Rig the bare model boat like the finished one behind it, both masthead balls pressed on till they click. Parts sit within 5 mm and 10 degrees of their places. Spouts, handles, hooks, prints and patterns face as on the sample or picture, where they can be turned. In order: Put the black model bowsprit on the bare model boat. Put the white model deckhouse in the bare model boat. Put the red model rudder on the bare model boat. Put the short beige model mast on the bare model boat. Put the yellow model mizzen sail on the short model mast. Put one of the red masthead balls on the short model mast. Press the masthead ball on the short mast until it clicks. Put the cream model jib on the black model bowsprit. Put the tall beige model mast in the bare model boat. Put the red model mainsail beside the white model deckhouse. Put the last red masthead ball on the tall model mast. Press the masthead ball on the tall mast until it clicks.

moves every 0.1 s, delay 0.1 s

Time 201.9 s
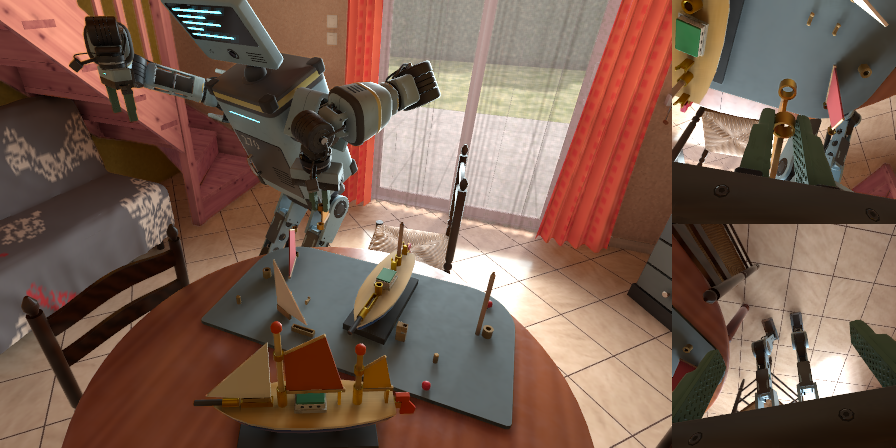C531 R350585533500600500429500571110e329565599 L493621466506597525404499529018e548554500

L560499521500506500500
L560499521500506500500
L560500521500506499500e517510548
L557500520501506499500e515515544
L550501517501505499500e508509537
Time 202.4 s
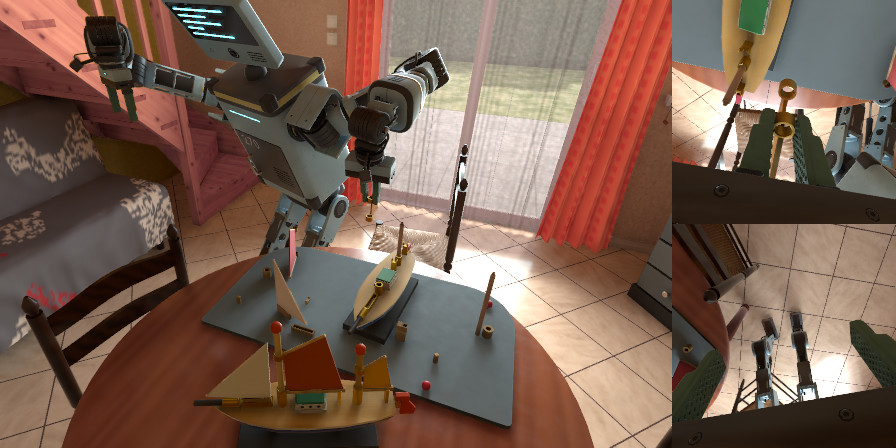C531 R350585533500600500429500571110e329565599 L525621476509597523409499541018e560552527

L541502514500504499500
L529503510
L518503506500501499500
L510502503500501499500
hold
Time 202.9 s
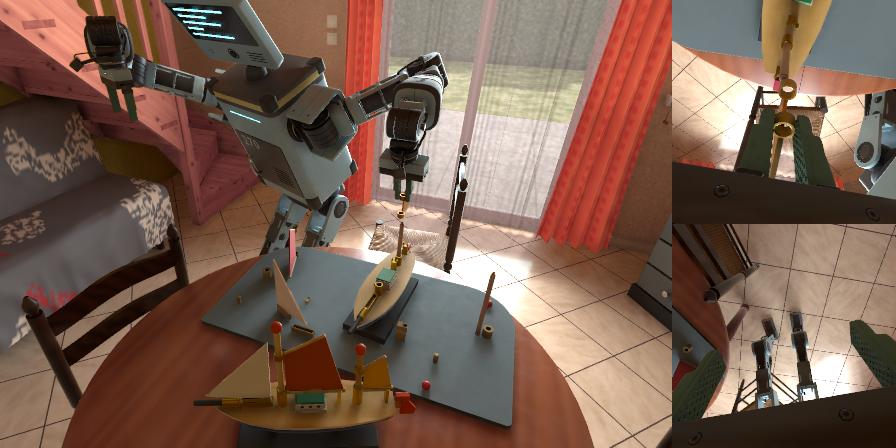C531 R350585534500600500429500571110e329565599 L544622481511597523411500547018e563556541

hold
hold
L499504500500501499500e503505499
L498508501e505510499
L499510501499500499500e506512499
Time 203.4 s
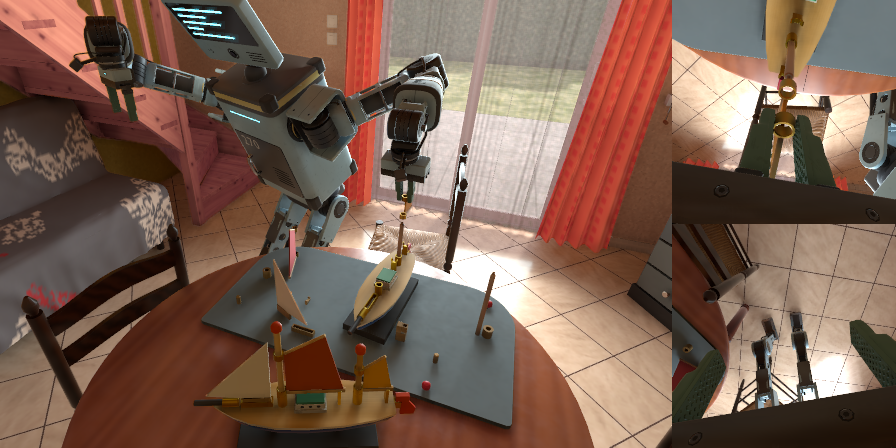C531 R350585533500600500429500571110e329565599 L545623482513597522412500548018e563556541

L500511500e505511499
L500511500e504508498
L499513500e502506497
L500518500e502505496
L500523500e502506494
